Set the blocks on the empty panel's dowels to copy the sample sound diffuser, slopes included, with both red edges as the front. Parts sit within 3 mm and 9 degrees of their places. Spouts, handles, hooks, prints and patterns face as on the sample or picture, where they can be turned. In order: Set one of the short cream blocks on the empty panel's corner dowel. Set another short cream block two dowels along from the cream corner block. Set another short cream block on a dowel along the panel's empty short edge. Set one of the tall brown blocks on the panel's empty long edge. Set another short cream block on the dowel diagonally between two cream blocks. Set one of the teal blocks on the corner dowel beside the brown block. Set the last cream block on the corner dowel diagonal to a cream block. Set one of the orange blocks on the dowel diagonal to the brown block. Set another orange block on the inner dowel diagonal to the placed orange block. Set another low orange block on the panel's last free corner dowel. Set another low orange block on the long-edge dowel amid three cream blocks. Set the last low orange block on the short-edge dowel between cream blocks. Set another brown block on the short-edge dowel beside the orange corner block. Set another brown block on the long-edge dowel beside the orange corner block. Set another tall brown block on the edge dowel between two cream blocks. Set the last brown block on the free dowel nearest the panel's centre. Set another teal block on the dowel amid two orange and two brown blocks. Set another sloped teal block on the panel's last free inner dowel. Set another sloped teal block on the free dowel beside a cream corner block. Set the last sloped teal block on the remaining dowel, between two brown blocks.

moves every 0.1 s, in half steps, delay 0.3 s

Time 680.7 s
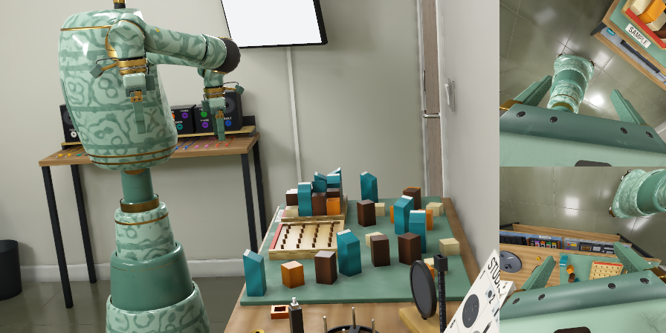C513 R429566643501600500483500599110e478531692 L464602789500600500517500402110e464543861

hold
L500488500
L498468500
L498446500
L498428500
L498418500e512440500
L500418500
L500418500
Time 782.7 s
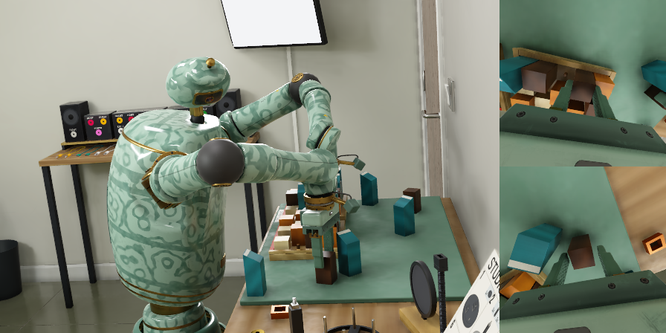C513 R527648616499600500454500411054e478573567 L536642668500600501484501401037e532563735

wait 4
R502500498
hold
hold
hold
L500506500
R500500500500500498460 L500502500500500500517
R500498500500500498460 L500500500
R500498500500500500460
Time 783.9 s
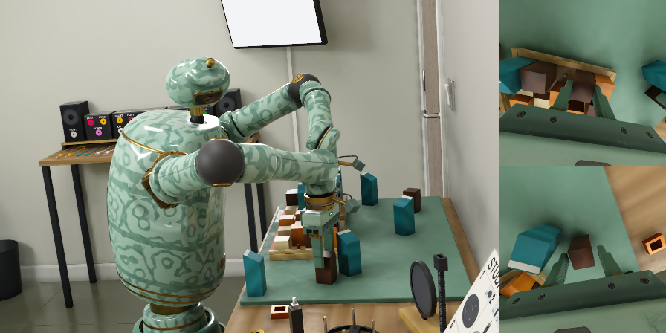C513 R527648616499600500454500411054e478573567 L536642668500600501484501401037e532564735

R500498500500500500490
R498494502500500500490 L498494500
R498474504500498500490 L498470500
R496450508500496500500 L502446504500502500500
R490430520500492500500 L514444516500504500500
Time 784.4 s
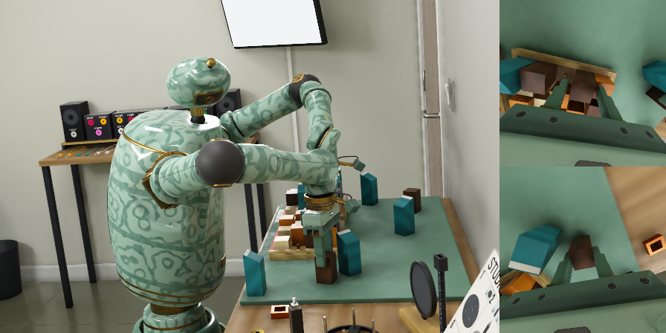C513 R527648616500600500454500411037e477573567 L536642668500600501484501401054e532564735

R485420538500490500500e498454520 L531454529500506500500
R481424556498488502500 L553472549500510500500
R475436571500488502500 L571486565500514500500
R472454581500488500500 L578494572500516500500
R468466585500488500500 L578496572502516500500
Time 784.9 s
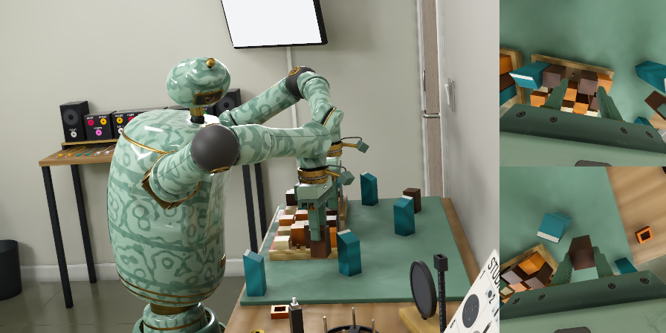C513 R525631622500600500460500408037e476566569 L541630672500600500480500402054e531559740

R466480591502488502500 L578498570502514500500
R466494595502488502500 L578500570500514500500
R464502595502488500500e549482559 L580500572500516498500
R464508595502488500500e547480567 L578500572500516498500
R466514593502488500500e552488571 L578502570500514500500
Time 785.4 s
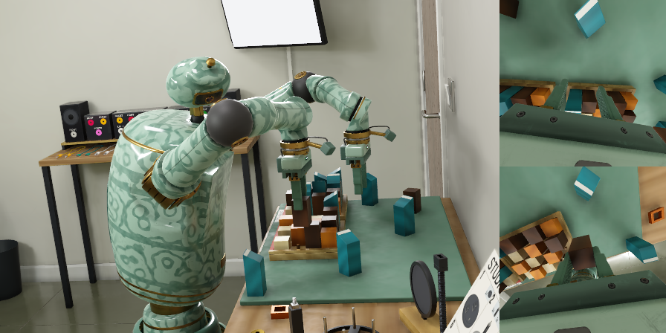C513 R517621642500600499470499405037e483556579 L560629690500600500468500405054e535564756

R468520587502490502500e551498569 L577504568500514500500
R475528565502492502500 L577510568502516498500
R485534540502494500500 L575514568502516498500
R492522518 L573518566500516498500
L571526563500514498500
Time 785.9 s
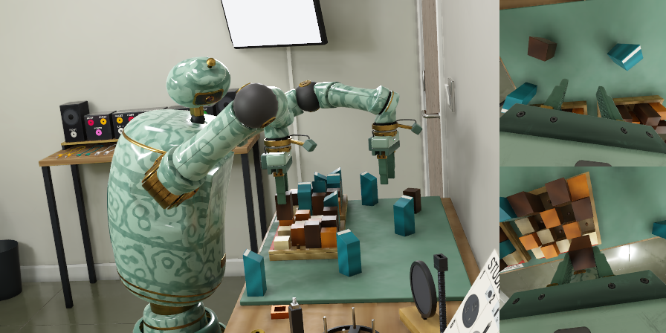C513 R507624667500600499481499402037e497552598 L582630710499600500454499411054e536572766

L553534545500510498500
R500500500 L531538525500508498500
L514524510
hold
hold
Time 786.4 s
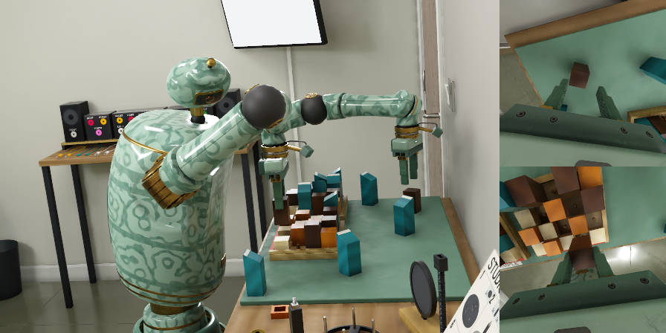C513 R505629672500600500483500401037e501554603 L601638728499600500442499419054e539582765

L498498500
R498500500
R498504500500498500500 L500504500
R500510498500498502500 L500508498500502500500
R500522498 L500510498
